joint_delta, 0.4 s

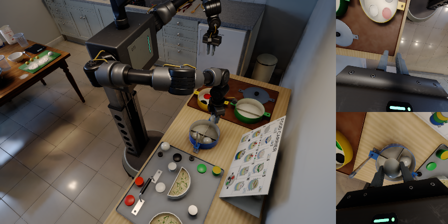R joints 97 -2 -119 74 -63 14 -49, 566 -38 168, 0 0 -100, 59 -81 0, 42. L joints 124 60 -123 128 -78 11 -125, 403 395 293, 0 0 -100, -99 15 0, 22. Torso joints 881. Base. Camera 669 -748 1013, -33 58 -75, 91 42 -7

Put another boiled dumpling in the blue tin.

R404469434411573470470499 L499500500500500499500500 B500500500
